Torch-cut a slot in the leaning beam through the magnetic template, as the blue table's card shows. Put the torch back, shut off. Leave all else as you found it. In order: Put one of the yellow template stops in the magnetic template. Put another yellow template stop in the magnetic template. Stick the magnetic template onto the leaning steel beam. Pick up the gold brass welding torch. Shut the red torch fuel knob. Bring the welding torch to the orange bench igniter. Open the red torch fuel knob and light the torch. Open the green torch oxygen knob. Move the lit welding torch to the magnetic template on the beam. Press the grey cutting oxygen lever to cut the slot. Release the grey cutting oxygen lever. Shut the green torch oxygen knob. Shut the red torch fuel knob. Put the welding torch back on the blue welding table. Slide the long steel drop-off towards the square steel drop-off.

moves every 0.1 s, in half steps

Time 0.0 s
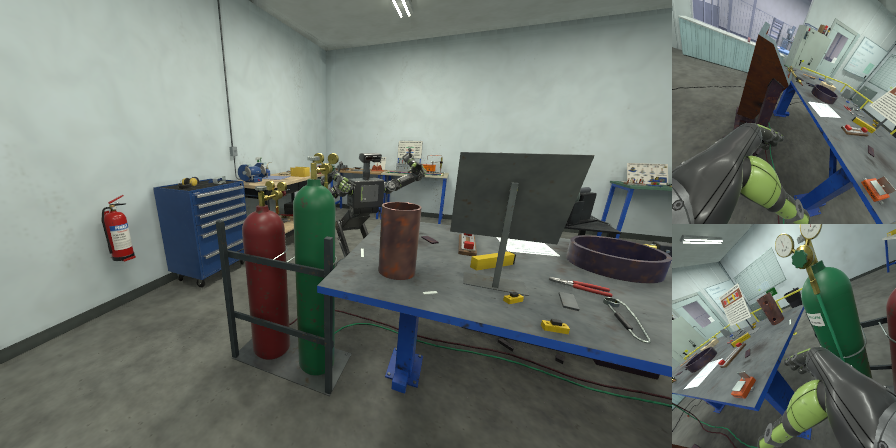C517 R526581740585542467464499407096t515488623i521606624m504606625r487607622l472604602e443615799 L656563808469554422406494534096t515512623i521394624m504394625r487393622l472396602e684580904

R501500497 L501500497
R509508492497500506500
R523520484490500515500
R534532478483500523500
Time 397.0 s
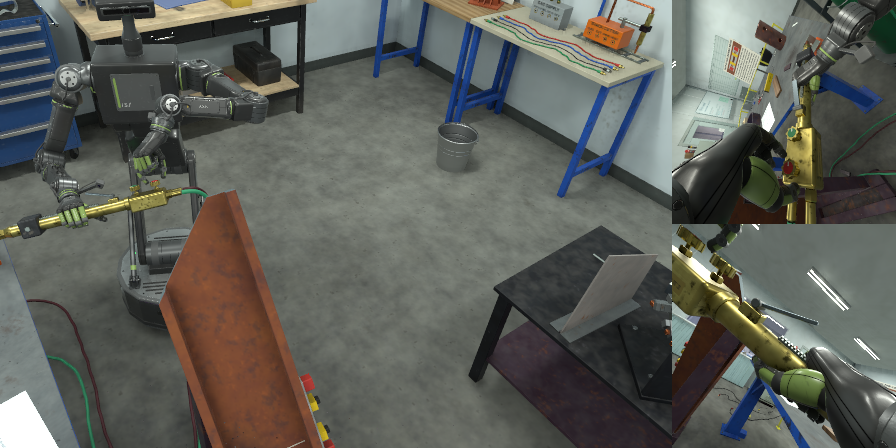C541 R333783558544556430523417449000t576558600i520533582m506528575r492525573l481525574e263795663 L382752589527589463573506568025t515481624i515426626m506456574r490460566l479461560e449727663

L506516497
hold
hold
hold
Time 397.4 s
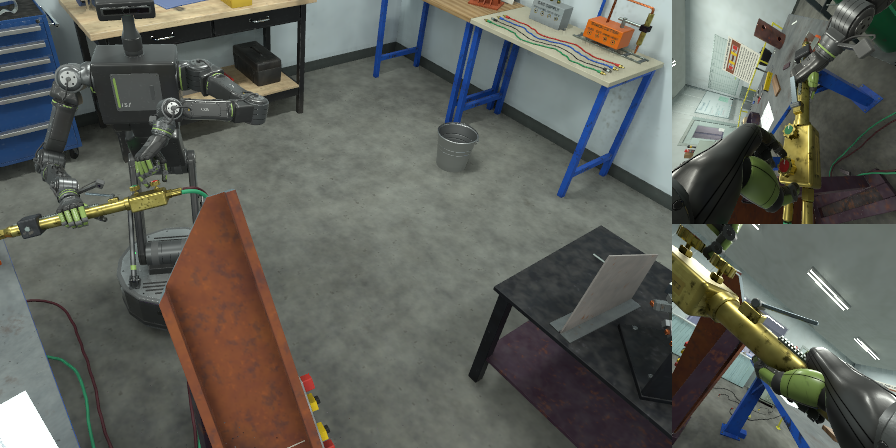C541 R333783558544556430523417449000t576558600i520533582m506528575r492525573l481525574e263795663 L383755588527589463573506568025t515481624i515426626m506456574r490460566l479461560e449729663

Lt500495500i500505500
hold
Li500505500
L500498504t500496501i500506500
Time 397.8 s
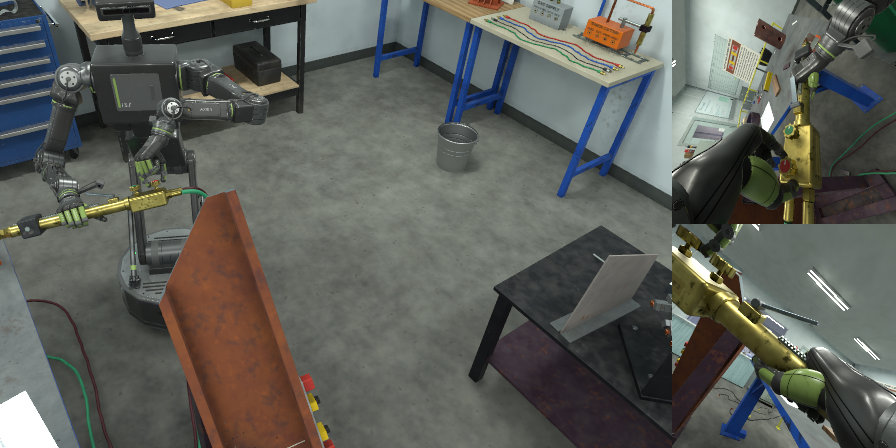C541 R333783558544556430523417449000t576558600i520533582m506528575r492525573l481525574e263795663 L383755588527589463573506568018t515476624i515430626m506456574r490460566l479461560e449729663

Li500501500
Lt500496500
R499488506508500493500 Lt500494499
Lt500494500
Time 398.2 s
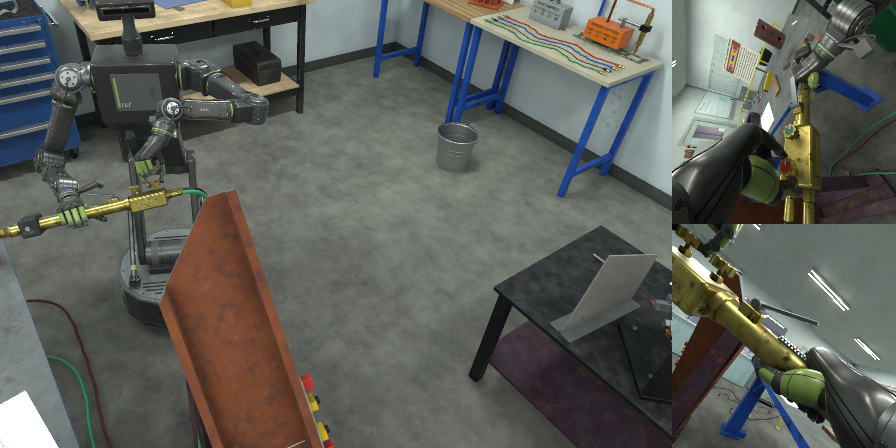C541 R333783558544556430523417449000t576558600i520533582m506528575r492525573l481525574e263795663 L383755588527589463573506568013t515471624i515430626m506456574r490460566l479461560e449729663

hold
Lt500497500
Lt500494498i500509498m500500499
Lt501485495i502519495m500500497r500500497l501500497
Lt502477491i504527491
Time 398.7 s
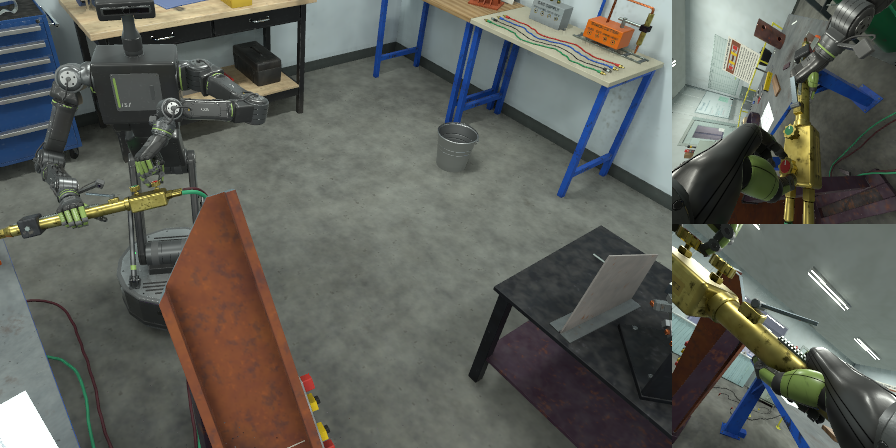C541 R333783558544556430523417449000t576558600i520533582m506528575r492525573l481525574e263795663 L383755588527589463573506568009t515468624i515432625m506456573r490460565l479461559e449729663

Lt502477491m500500497r500500497
L501496503495486504500t502476491i504526491m500500497r500500497l501500497
L501498503489458517500m500500497
L500498504480434528500m500500497r500500497
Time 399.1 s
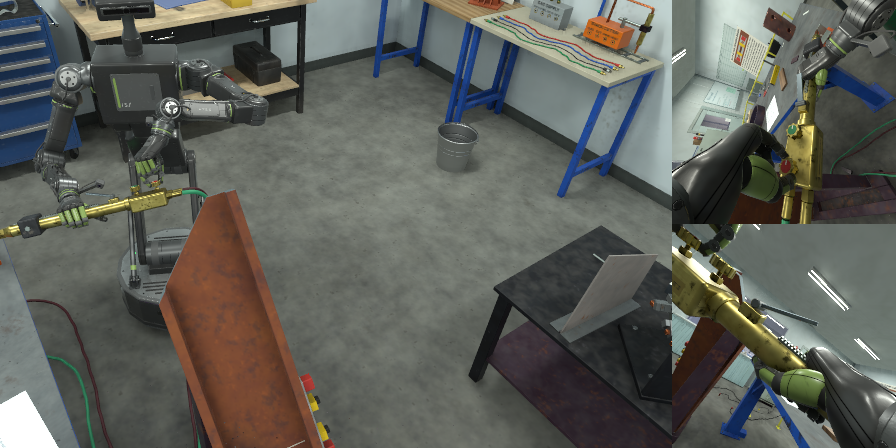C541 R333783558544556430523417449000t576558600i520533582m506528575r492525573l481525574e263795663 L383755587528589463567510574008t515468624i517433626m506456570r490460562l479461556e449730663

L500496504476424530500m500500497r500500497l500500498
L500496504475422532500t506476491m500500497l500500498
L501498503477422533500
L501498503477422533500t507476491m500500497r500499498l500499498e440520460
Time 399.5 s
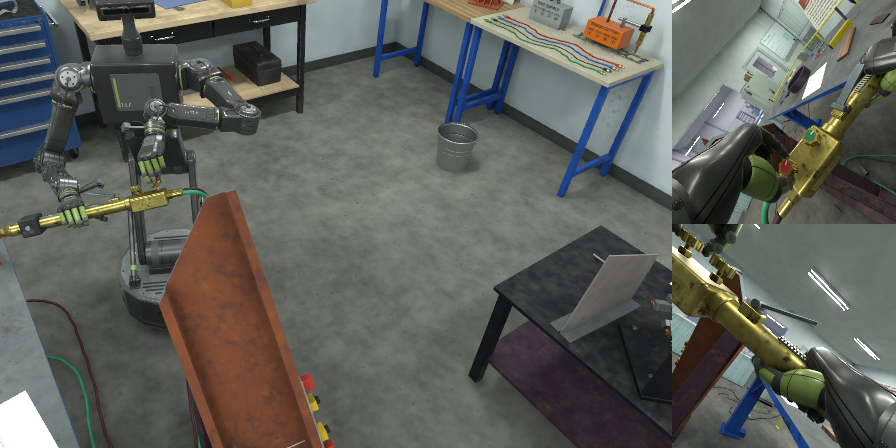C541 R333783558544556430523417449000t576558600i520533582m506528575r492525573l481525574e263795663 L383755588527589463506537593008t513467624i518433626m506456566r490460559l479461553e441736657

L501496503476422530500
L503496504481434526500
L502498505490462515500t506476490m500499499r499499499l500499499
hold
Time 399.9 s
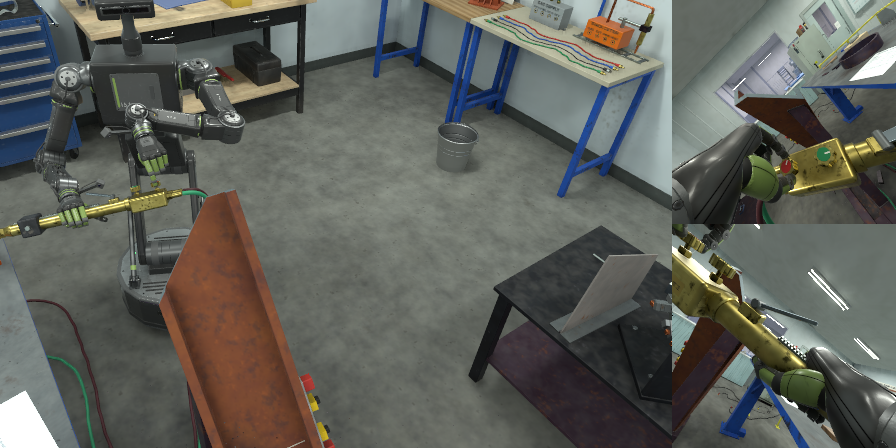C541 R333783558543556430523417448000t576558600i520533582m506528575r492525573l481525574e264795663 L382755588527589463460545580008t515468624i518433626m506456564r490459557l479460552e430740650

hold
R499490506 Lt506475490r500498499l500499500
R497496505 L503504504
R497504505 L503512504
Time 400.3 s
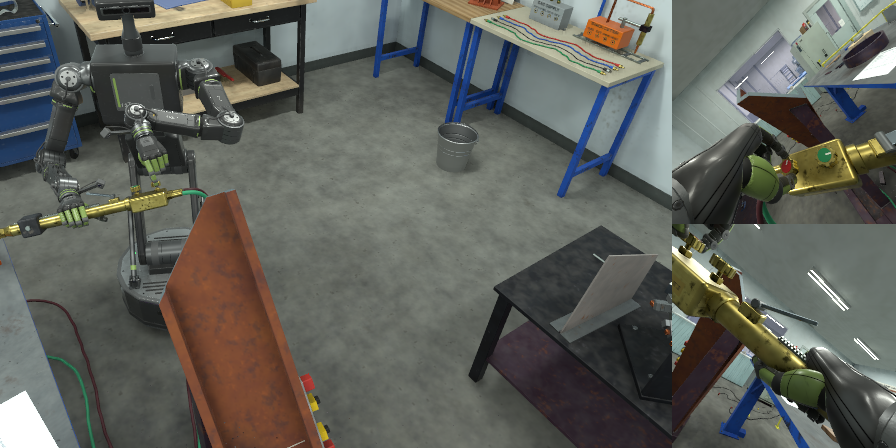C541 R333783558543556430523417449000t576558600i520533582m506528575r492525573l481525574e264795664 L383756588527589463458546578009t517468624i518434626m506455563r490457556l478458551e430740650

R499514506 L503520504
R500518504 L503524504
R500514504 L502524505
R499506506 L502516505
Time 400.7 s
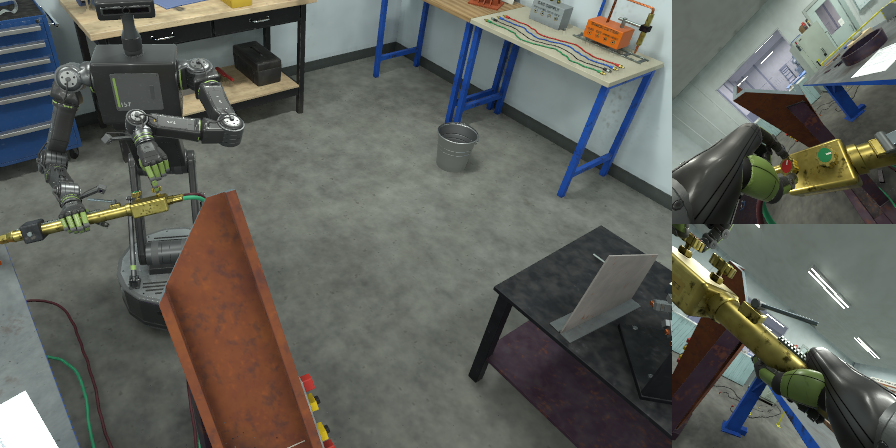C541 R333788558544556430523418448000t576558600i520533582m506528575r492525573l481525574e265797665 L383760588528589463458546579009t517468624i518434626m506455563r490457556l478458551e430743651

L502508505
R499492506
hold
L503496504
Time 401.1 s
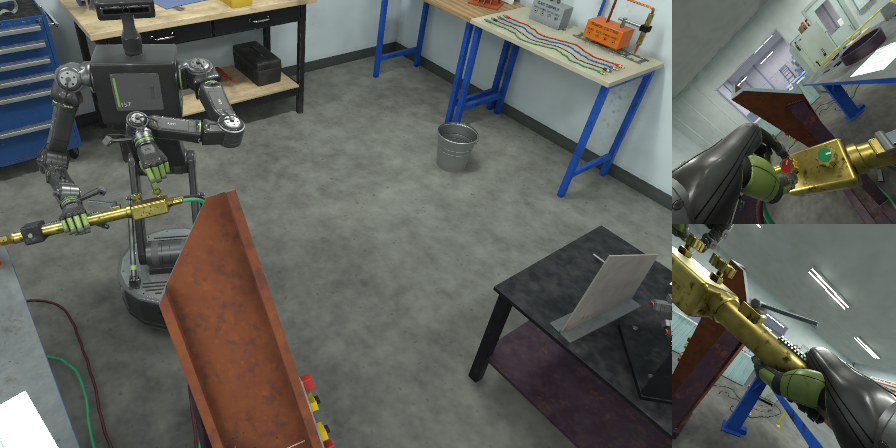C541 R333790558543556430523417448000t576558600i520533582m506528575r492525573l481525574e265797666 L383762588527589463458546579009t517468624i518434626m506455563r490457556l478458551e430744651

hold
R499492506 L503500504
R499496506 L503506504
R499500506 L503508504e502500501
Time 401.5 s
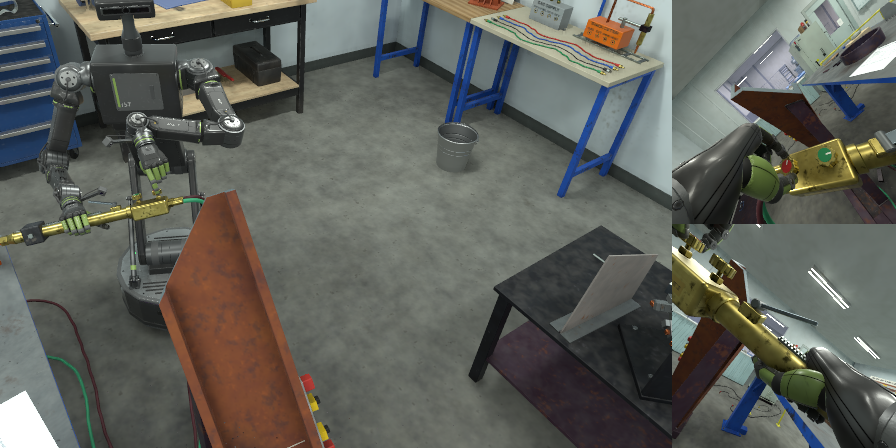C541 R333791558543556430523418448000t576558600i520533582m506528575r492525573l481525574e265797666 L383763588527589463459546579009t517468624i518434626m506455563r490457556l478458551e430745651

R500500504 L503508504e500500500
R500500504 L502508505e500502500
R499500506 L502508505
R499500506 L503508504
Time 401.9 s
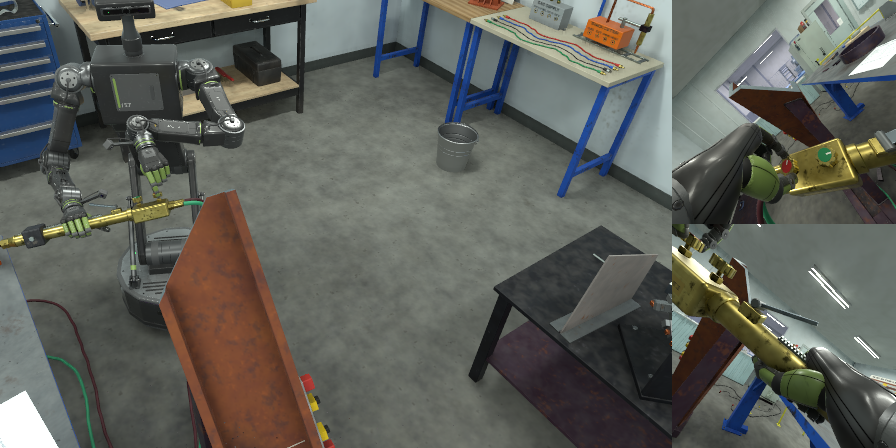C541 R333793558543556430523417448000t576558600i520533582m506528575r492525573l481525574e266798667 L383766588528589463459546579009t517468624i518434626m506455563r490457556l478458551e431745651

R499500506 L503508504
R500502504 L503508504
R502504505 L503508504
R499504506 L500508504
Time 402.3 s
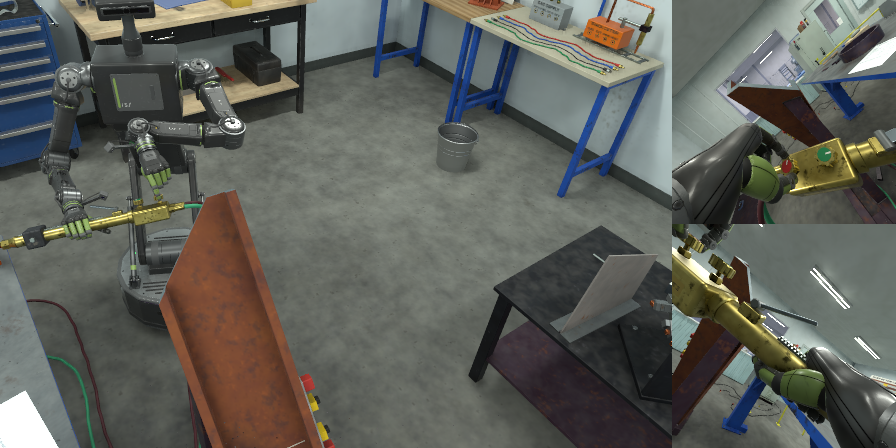C541 R333795558543557429524418449000t576558600i520533582m506528575r492525573l481525573e266798667 L383768588528589463459545579009t517468624i518434626m506455563r490457556l478458551e431746652

R499506506 L500506504
R500506504 L498506504
R500506504 L499506502
R500508504 L498506504
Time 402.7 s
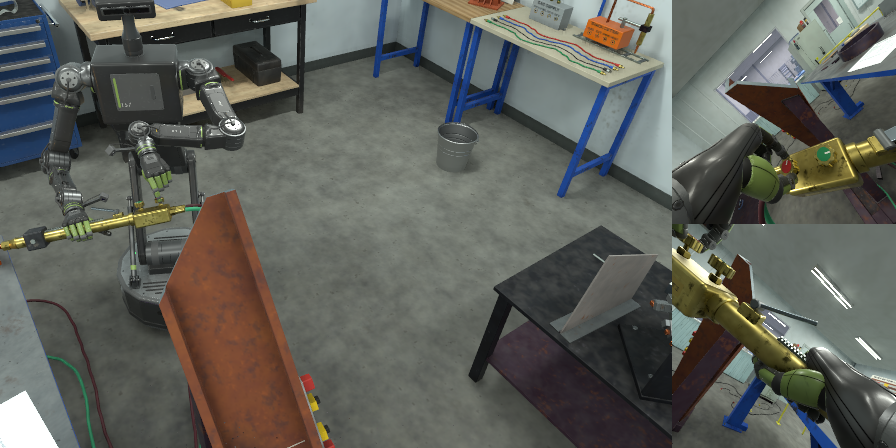C541 R333797558542557430525418448000t576558600i520533582m506528575r492525573l481525573e266798667 L383771588528589463459545579009t517468624i518434626m506455563r490457556l478458551e431748652

R500508504 L498504504
R497490505508500493500 L499496502500500500500
R500486504509498489500
R501488503504498484500 L496492503t505475490i501524491
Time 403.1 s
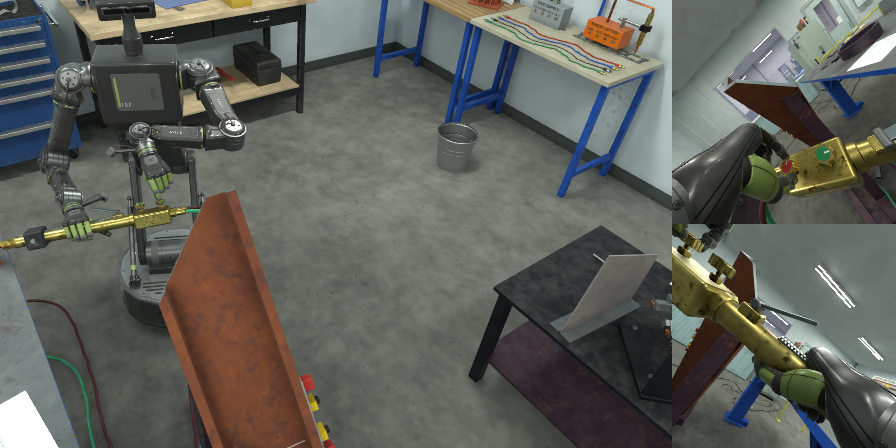C541 R333798558541559431527419447000t576558600i520533582m506528575r492525573l481526573e265798666 L383772587528589464458545579009t517468624i518433626m506455563r490457556l478458551e431748652

hold
hold
hold
hold
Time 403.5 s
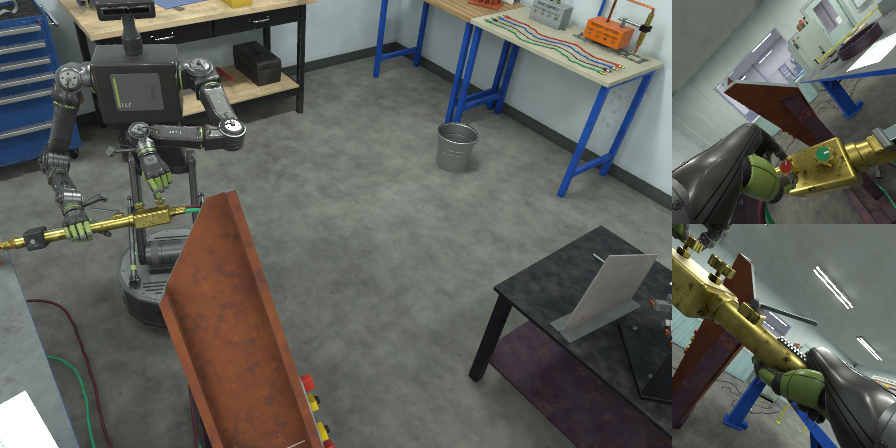C541 R333797558542558430526419448000t576558600i520533582m506528575r492525573l481526573e265798667 L383772588527589464459545579009t518468624i515434625m506455563r490457556l478458551e431748652

R500482504506498485500 L498486504
R502470505 L498474504
R502452505 L500458504
R500438504 L500448504
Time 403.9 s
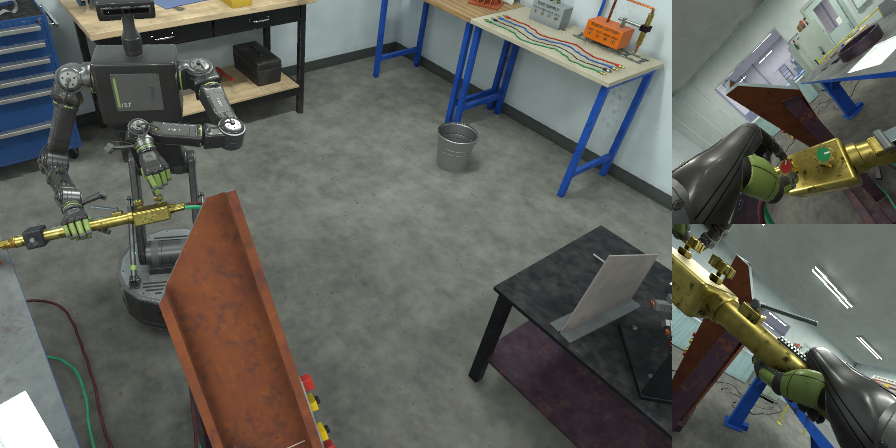C541 R333794558543558430525418448000t576558600i520533582m506528575r492525573l481526573e265798666 L383767588527589464459545579009t519468624i515434625m506455563r490457556l478458551e431746652

R500424504 L502438505t501475490
R499422506 L502436505
R499422506 L502438505e498462492
R499430506 L502444505e495468493
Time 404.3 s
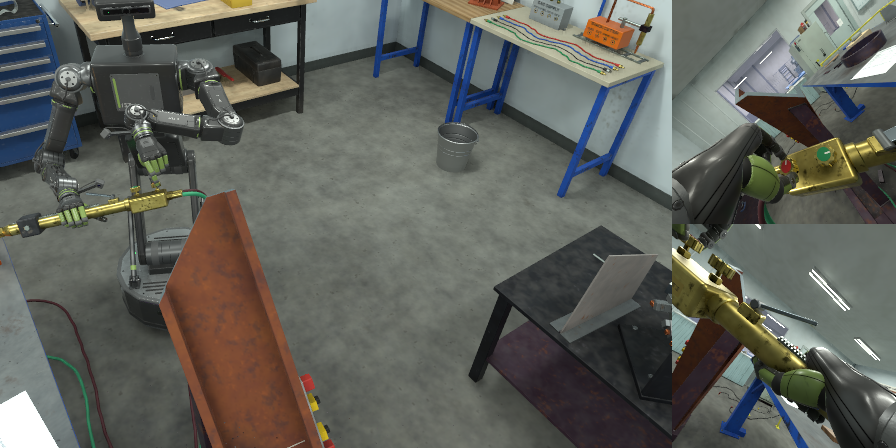C541 R333781558543557430524418449000t576558600i520533582m506528575r492525573l481526573e262795662 L383754588527589464459545579008t519468624i515434625m506455563r490457556l478458551e430739650

R499446506 L503458504e496478495
R499458506 L503472504t500476490
L503484504
R501480507
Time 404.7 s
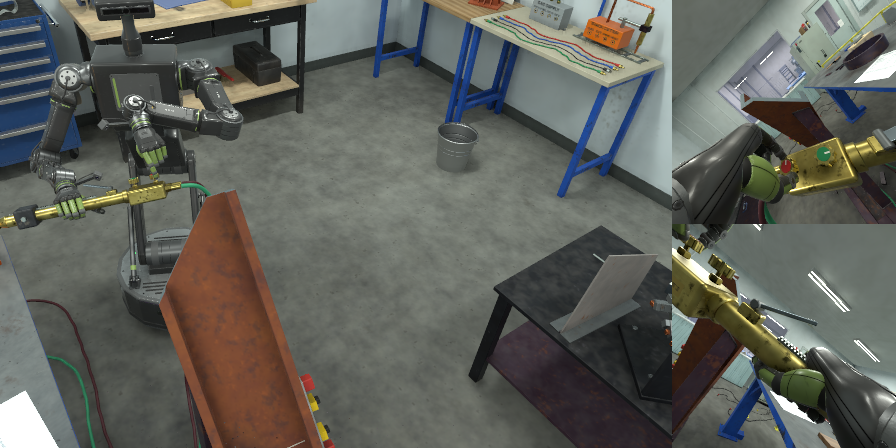C541 R333774558543556430524418449000t576558600i520533582m506528575r492525573l481526573e261793660 L383748588527589464458545579008t519468624i515434625m506455563r490457556l478458551e429736649

Lt499476491
hold
hold
R499486506509498489500
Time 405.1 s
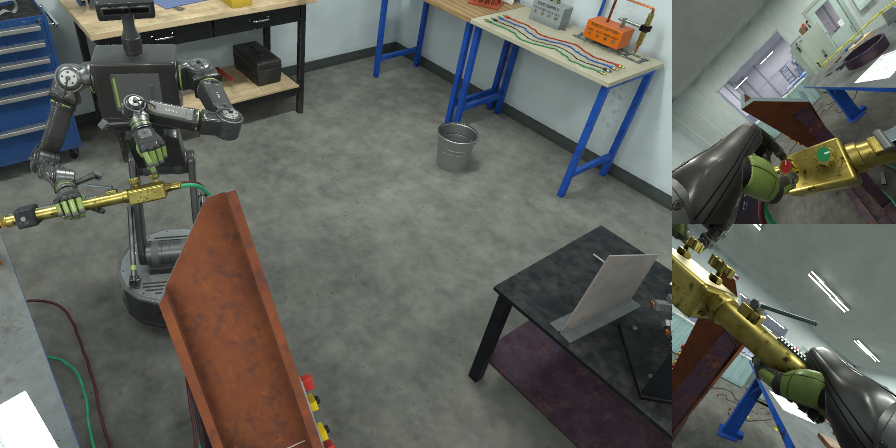C541 R333774558543556430524418449000t576558600i520533582m506528575r492525573l481526573e262793660 L383748588528589464458545579009t519468624i515434625m506455563r490457556l478458551e429736649

Lt499484495i503517495
Lt500496499i501504499
Lt500501500i500498500
Lt500503500i500496500
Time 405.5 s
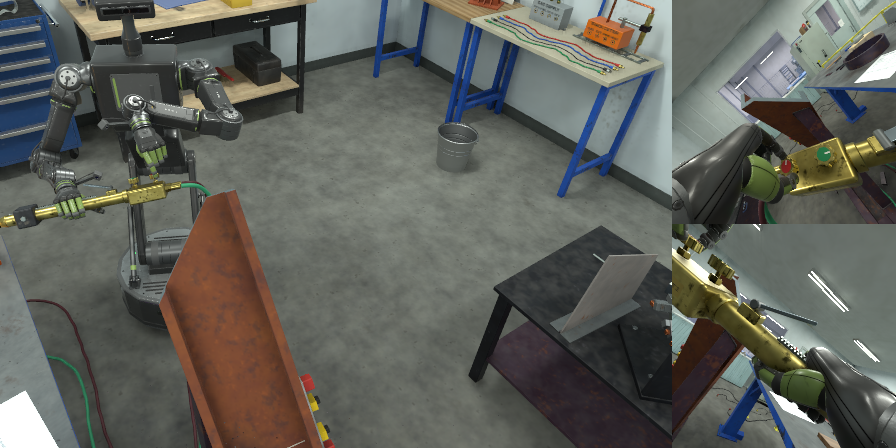C541 R333774558543556430524417449000t576557600i520533582m506528575r492525573l481526573e262793660 L383748588528589464458545579011t519469624i515432626m506455563r490457556l478458551e429736649

Lt499508500i500494500m500500501r500501501l500500501
R501488507 Lt497512500i500491500m500501505r500502504l501502503
Lt497510500i500496500m500502507r500501503l501503504
Lt497505500m500501508r500502506l500501504
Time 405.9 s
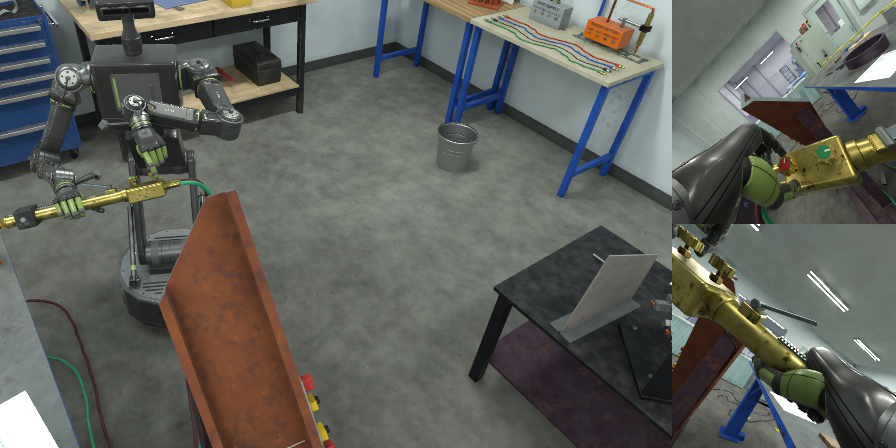C541 R333774558544556430523417449000t576558600i520533582m506528575r492525573l481526574e261793660 L383748588528589464458545579023t517478624i515425626m506456566r490458558l478459553e429736649

Lm500500506l500501502
Li500501500r500500504l500500502
L499490506m500500502r500499503
L494472515r500500502l501500502e497480496
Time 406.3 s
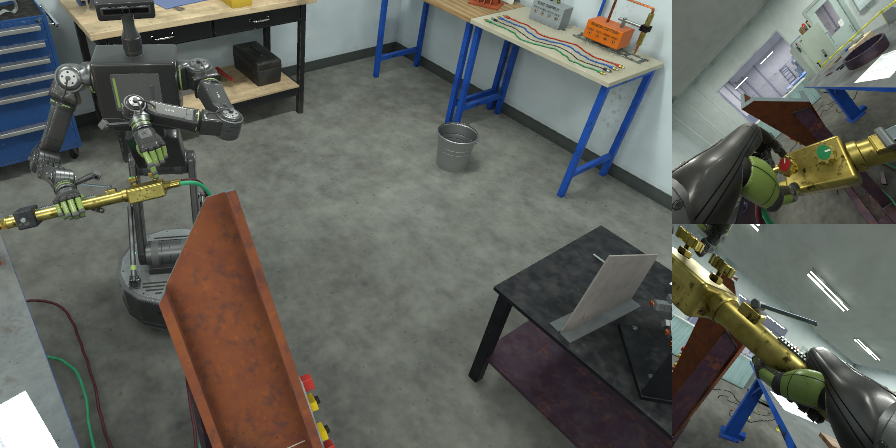C541 R333774558545556430523417449000t576558600i520533582m506528575r492525573l481526574e261793660 L383747588528589464458545579025t515481624i515425625m506457573r490459564l478461556e429736649

L484458521499504497500m500500501r500500502e494456494
L472458519503512495500l500500502e492456493
L464464512507522492500r500500501l500500502e487468495
L461482504508528490500e489482496
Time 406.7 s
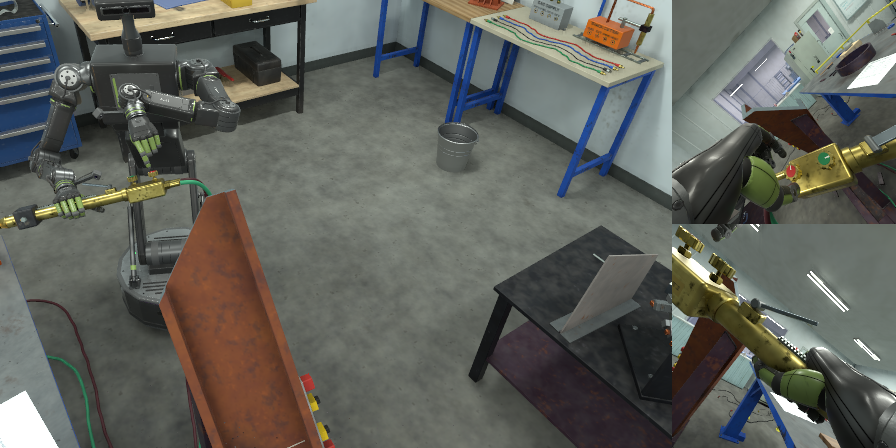C541 R333774558545556430523417449000t576558600i520533582m506528575r492525573l481526574e261793660 L377740590528589463467545583025t515481624i515425625m506457574r490459566l478461559e427727648

L464494499508528490500
L471498495507526492500
L474502497506522494500
L478502499504520493500
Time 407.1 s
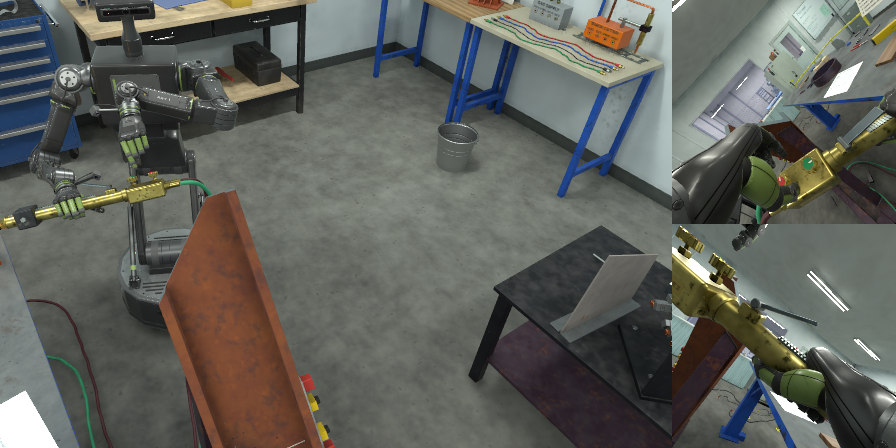C541 R333774558545556430523417449000t576558600i520533582m506528575r492525573l481526574e261793659 L370740588526589463487541590025t515481624i515425625m506457574r490459566l478461559e426726647

L482500499503516495500
L487498499502514496500
L490498501502510496500
hold
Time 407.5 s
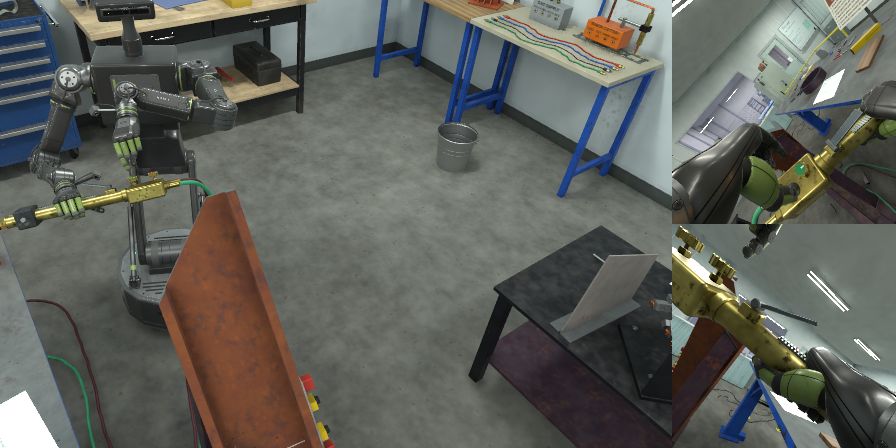C541 R333774558545556430523417449000t576558600i520533582m506528575r492525573l481526574e261793659 L366740587526589463498539592025t515481624i515425625m506457574r490459566l478461559e425726647

hold
hold
hold
hold
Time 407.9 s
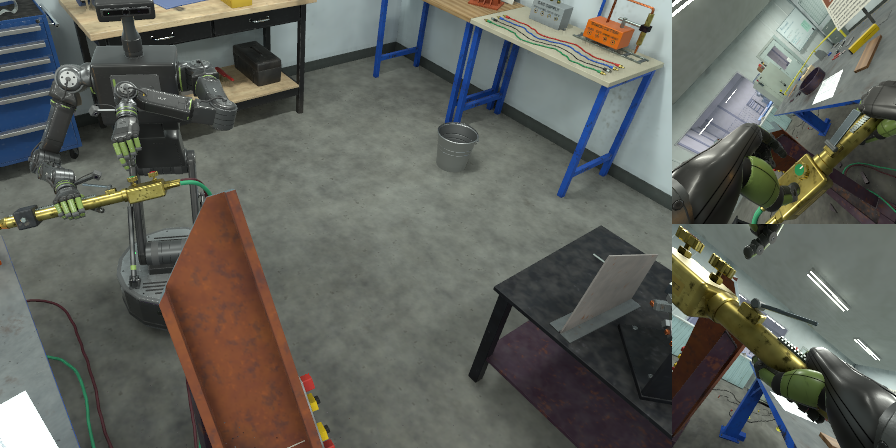C541 R333774558545556430523417449000t576558600i520533582m506528575r492525573l481526574e261793659 L366740587526589463498539592025t515481624i515425625m506457574r490459566l478461559e425726647

hold
hold
hold
hold
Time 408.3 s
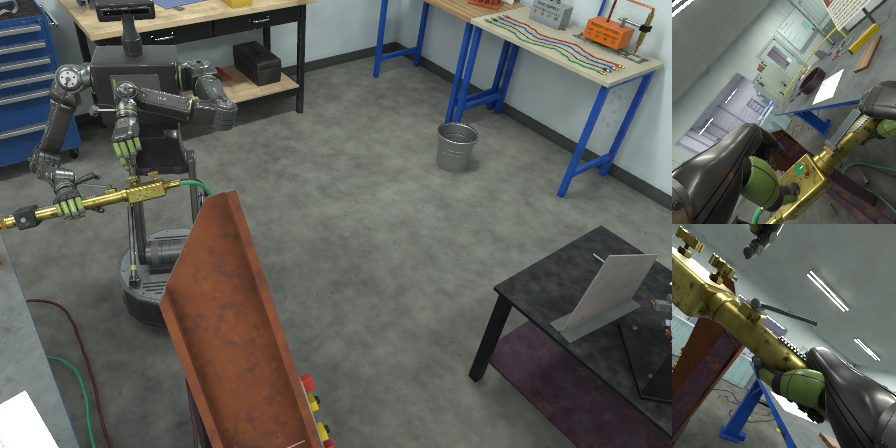C541 R333774558545556430523417449000t576558600i520533582m506528575r492525573l481526574e261793659 L366740587526589463498539592025t515481624i515425625m506457574r490459566l478461559e425726647

hold
hold
hold
hold
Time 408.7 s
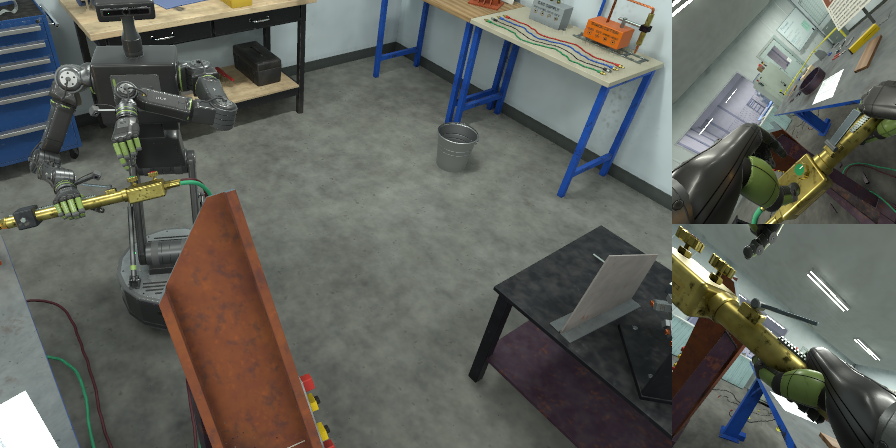C541 R333774558545556430523417449000t576558600i520533582m506528575r492525573l481526574e261793659 L366740587526589463498539592025t515481624i515425625m506457574r490459566l478461559e425726647

hold
hold
hold
hold
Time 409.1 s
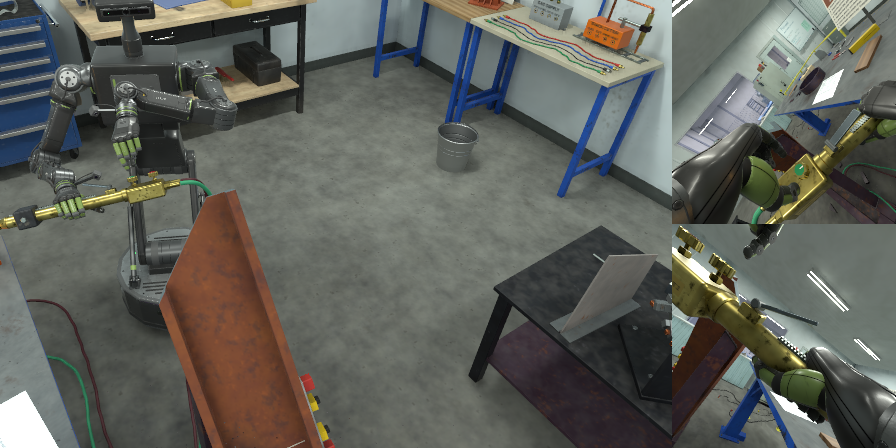C541 R333774558545556430523417449000t576558600i520533582m506528575r492525573l481526574e261793659 L366740587526589463498539592025t515481624i515425625m506457574r490459566l478461559e425726647

hold
hold
hold
hold
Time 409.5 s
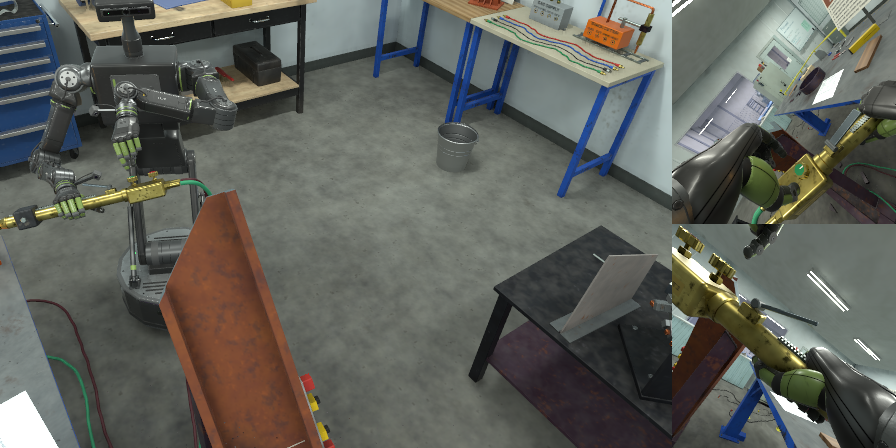C541 R333774558545556430523417449000t576558600i520533582m506528575r492525573l481526574e261793659 L366740587526589463498539592025t515481624i515425625m506457574r490459566l478461559e425726647

hold
hold
hold
hold
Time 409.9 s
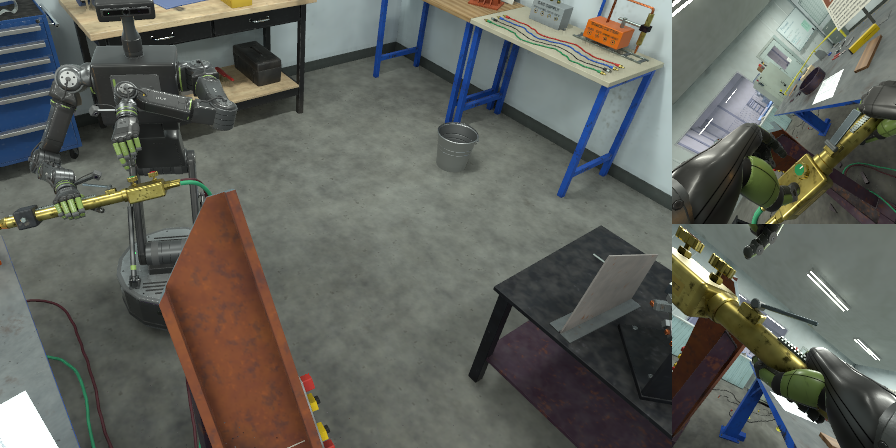C541 R333774558545556430523417449000t576558600i520533582m506528575r492525573l481526574e261793659 L366740587526589463498539592025t515481624i515425625m506457574r490459566l478461559e425726647

hold
hold
hold
hold
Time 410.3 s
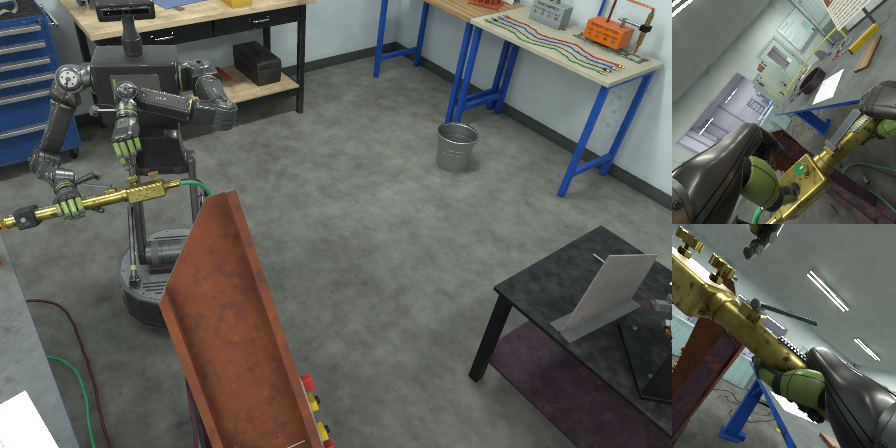C541 R333774558545556430523417449000t576558600i520533582m506528575r492525573l481526574e261793659 L366740587526589463498539592025t515481624i515425625m506457574r490459566l478461559e425726647

hold
hold
hold
hold
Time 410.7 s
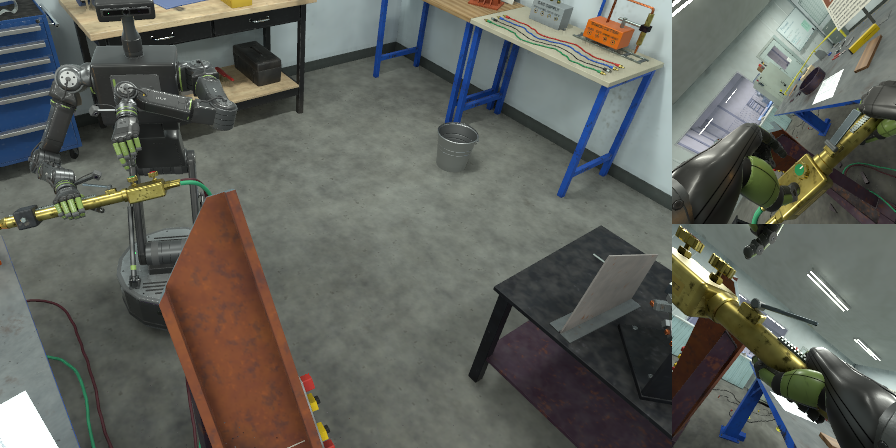C541 R333774558545556430523417449000t576558600i520533582m506528575r492525573l481526574e261793659 L366740587526589463498539592025t515481624i515425625m506457574r490459566l478461559e425726647

hold
hold
hold
hold
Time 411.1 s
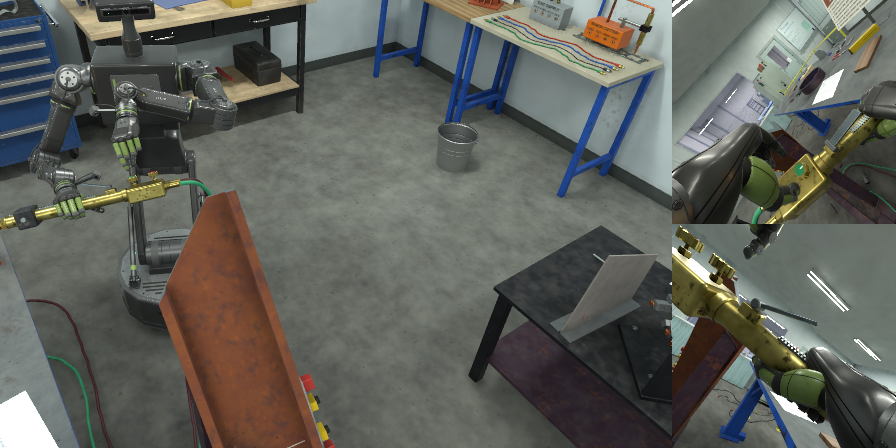C541 R333774558545556430523417449000t576558600i520533582m506528575r492525573l481526574e261793659 L366740587526589463498539592025t515481624i515425625m506457574r490459566l478461559e425726647

hold
hold
hold
hold
